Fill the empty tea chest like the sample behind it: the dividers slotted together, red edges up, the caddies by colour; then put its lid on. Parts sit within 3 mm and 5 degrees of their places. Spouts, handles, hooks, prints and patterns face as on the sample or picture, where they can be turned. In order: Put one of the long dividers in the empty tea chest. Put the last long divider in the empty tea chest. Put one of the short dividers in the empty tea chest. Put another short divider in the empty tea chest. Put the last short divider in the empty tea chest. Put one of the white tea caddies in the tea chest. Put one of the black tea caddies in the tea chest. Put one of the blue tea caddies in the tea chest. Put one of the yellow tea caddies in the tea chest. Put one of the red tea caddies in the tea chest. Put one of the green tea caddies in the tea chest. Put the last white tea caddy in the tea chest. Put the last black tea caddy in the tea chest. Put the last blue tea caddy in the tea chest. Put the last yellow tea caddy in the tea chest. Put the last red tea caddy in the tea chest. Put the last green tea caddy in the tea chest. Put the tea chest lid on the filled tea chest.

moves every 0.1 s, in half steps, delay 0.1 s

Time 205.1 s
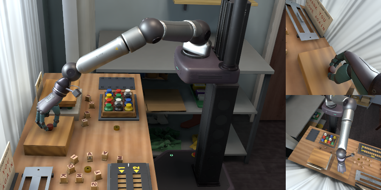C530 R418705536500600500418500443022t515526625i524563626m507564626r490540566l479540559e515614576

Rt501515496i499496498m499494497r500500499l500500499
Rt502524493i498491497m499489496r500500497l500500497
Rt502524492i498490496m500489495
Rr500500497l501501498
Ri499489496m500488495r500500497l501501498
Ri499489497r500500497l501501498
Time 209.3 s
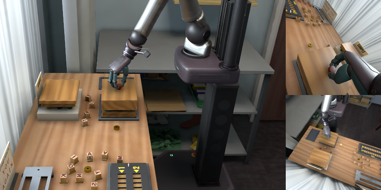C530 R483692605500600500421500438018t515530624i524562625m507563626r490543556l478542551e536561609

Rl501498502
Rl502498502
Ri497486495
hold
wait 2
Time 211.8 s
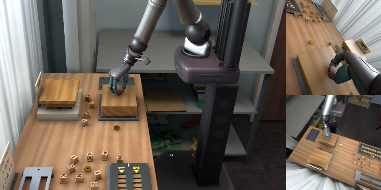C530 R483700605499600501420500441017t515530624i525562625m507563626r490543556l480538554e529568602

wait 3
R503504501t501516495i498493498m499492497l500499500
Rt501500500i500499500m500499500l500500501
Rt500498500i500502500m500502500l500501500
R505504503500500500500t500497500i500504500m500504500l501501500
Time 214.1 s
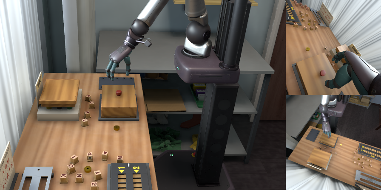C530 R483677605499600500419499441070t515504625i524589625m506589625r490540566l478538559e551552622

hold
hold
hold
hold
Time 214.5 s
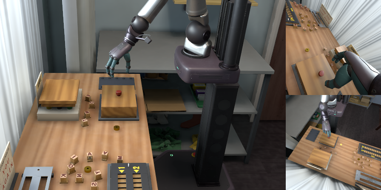C530 R483675605499600501419500441070t515504625i524589625m506589625r490540566l478538559e553551623

hold
hold
hold
hold
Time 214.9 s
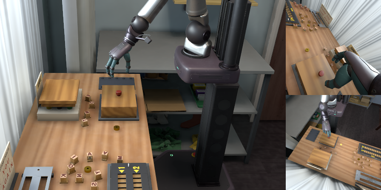C530 R483675605499600500419500441070t515504625i524589625m506589625r490540566l478538559e553551623

hold
hold
hold
hold
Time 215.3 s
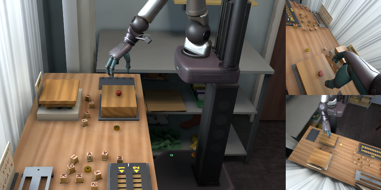C530 R483675605499600500419500441070t515504625i524589625m506589625r490540566l478538559e553551623

done
